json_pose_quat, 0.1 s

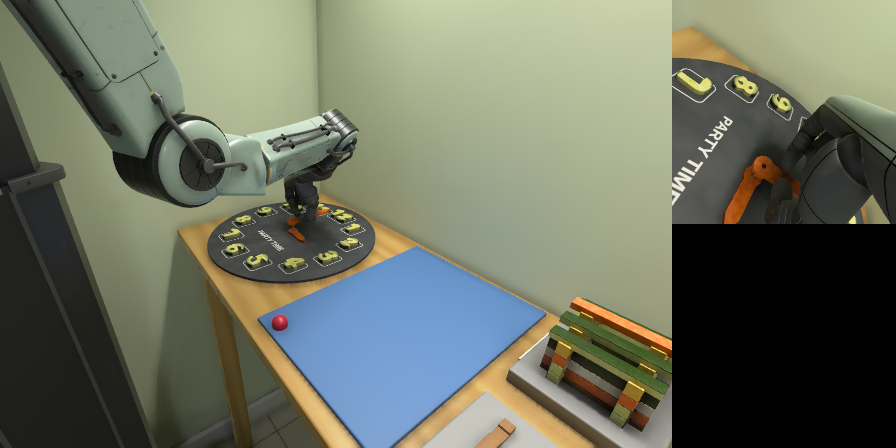R 87 530 899, -1 2 -100, -78 63 2, 4, tips 22 38 129, 25 68 130, 8 54 78, -13 51 69. Base. Camera 415 -185 1270, -28 85 -44, 95 32 0
{"arm": {"position": [0.087, 0.530, 0.899], "rotation": [0.002, 0.431, -0.902, -0.011], "gripper": 0.004, "thumb": [0.022, 0.038, 0.129], "index": [0.025, 0.068, 0.130], "middle": [0.008, 0.054, 0.078], "ring": [-0.013, 0.051, 0.069]}, "base": [0.000, 0.000, 0.000]}

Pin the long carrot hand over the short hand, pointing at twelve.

{"arm": {"position": [0.087, 0.529, 0.897], "rotation": [0.003, 0.431, -0.902, -0.011], "gripper": 0.000, "thumb": [0.022, 0.042, 0.127], "index": [0.025, 0.064, 0.128]}}
